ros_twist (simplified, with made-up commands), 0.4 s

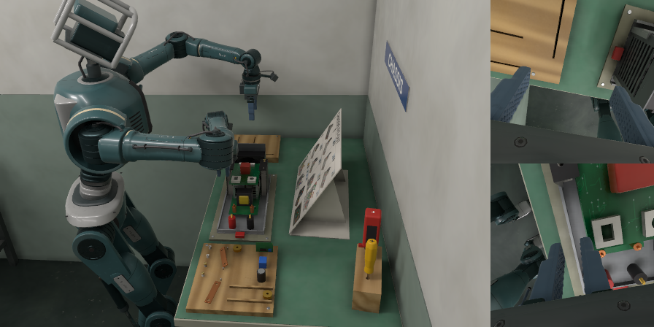R 378 4 139, 5 15 -99, 97 -23 2, 18. L 524 298 215, 0 0 -100, -24 -97 0, 84. Base. Camera 308 -1383 995, 9 85 -51, 99 -13 -4

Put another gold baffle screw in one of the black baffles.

right_twist: {linear: {x: -0.063, y: -0.218, z: -0.060}, angular: {x: -0.01, y: -0.01, z: 0.00}}
right_gripper: {position: 0.018}
left_twist: {linear: {x: 0.000, y: 0.000, z: 0.000}, angular: {x: 0.00, y: 0.00, z: 0.00}}
left_gripper: {position: 0.084}
cmd_vel: {linear: {x: 0.000, y: 0.000}, angular: {z: 0.000}}
